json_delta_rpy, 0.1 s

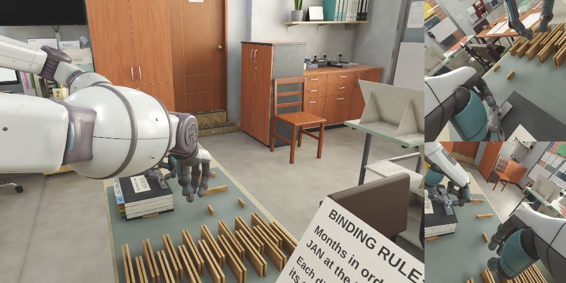R 711 145 937, -3 6 -100, 48 87 4, 14, tips 21 41 153, 33 75 154, 9 75 154. L 599 343 880, 5 0 -100, -100 1 -5, 9, tips 24 -36 133, 26 -76 135, 9 -56 78. Base. Camera 751 -589 1351, 2 94 -34, 100 -2 -2

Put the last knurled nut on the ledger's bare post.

{"left": {"grip": 0.00}}
